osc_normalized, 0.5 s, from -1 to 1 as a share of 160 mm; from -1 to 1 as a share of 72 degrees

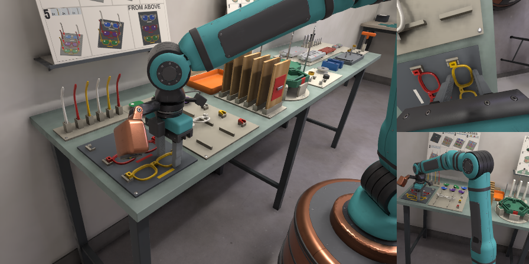R 739 117 780, 0 0 -100, -76 65 0, 45. Camera 669 657 1173, 0 -86 -51, -100 -4 6

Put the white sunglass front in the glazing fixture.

[-0.019, -0.063, 0.109, 0.005, 0.004, 0.000, -0.09]
